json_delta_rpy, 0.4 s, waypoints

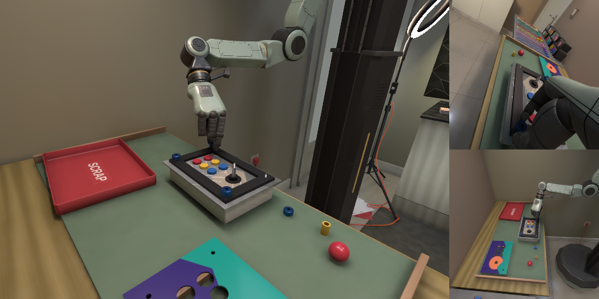R 532 219 894, -1 0 -100, -6 100 0, 13, tips 19 34 148, 20 78 150, 8 54 76, -13 52 68. Base. Camera 688 860 1166, -26 -87 -41, -96 27 3

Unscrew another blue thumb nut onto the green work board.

{"arm": {"position": {"x": 0.0, "y": 0.2, "z": 0.2}, "rotation": {"roll": 0.1, "pitch": -0.2, "yaw": -33.7}, "thumb": {"thumb_x": 1.0, "thumb_y": -0.2, "thumb_z": 0.0}, "index": {"index_x": -0.3, "index_y": 0.1, "index_z": 0.0}, "middle": {"middle_x": 0.0, "middle_y": -1.2, "middle_z": 9.8}, "ring": {"ring_x": 0.1, "ring_y": -2.4, "ring_z": 10.0}}, "base": {"forward": -0.3, "left": 0.0, "turn_left": 0.0}}
